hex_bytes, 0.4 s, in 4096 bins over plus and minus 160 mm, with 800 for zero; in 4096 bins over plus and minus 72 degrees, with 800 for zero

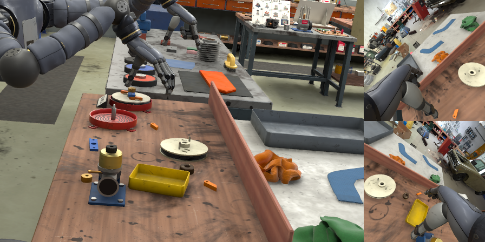R -49 383 1538, 0 100 0, 99 0 -15, 96, tips 15 -12 123, 21 106 124, 4 106 125, -13 107 122, -28 104 102. L 37 321 1907, 0 100 0, -100 0 10, 71, tips 15 12 123, 16 -105 124, 6 -44 80, -10 -40 72, -22 -38 69. Camera 635, 3 29 96, 99 -11 0

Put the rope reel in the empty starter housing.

82C8148308008008071C580088180D80077180E80077980080077880080079A8397EF7FA81280080080064380177480C80288780C7FD7FC7D07FF7F27CB8048067E3
